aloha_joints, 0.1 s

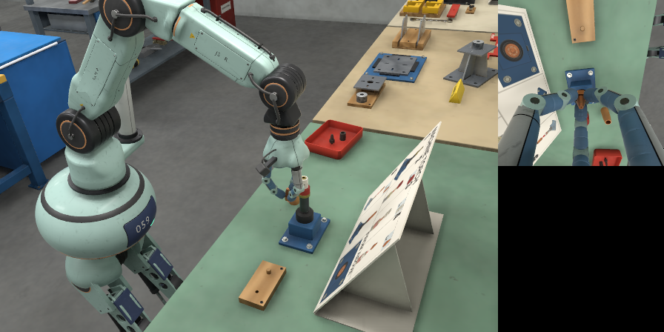R joints 3 23 90 0 60 -141, 517 -25 181, 0 0 -100, -75 66 0, 11, tips 0 -13 145, 11 6 145, -12 7 146. Torso joints 283. Base. Camera 802 -795 803, -36 75 -55, 92 38 -9
[0.046, 0.402, 1.566, 0.002, 1.044, -2.468, 0.08, 0.000, -0.013, 0.145, 0.011, 0.006, 0.145, -0.012, 0.007, 0.146, 0.283, 0.000, 0.000, 0.000]

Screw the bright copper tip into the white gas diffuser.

[-0.027, 0.399, 1.505, -0.004, 1.110, -2.599, 0.00, 0.000, -0.011, 0.144, 0.008, 0.004, 0.144, -0.008, 0.004, 0.144, 0.283, 0.000, 0.000, 0.000]
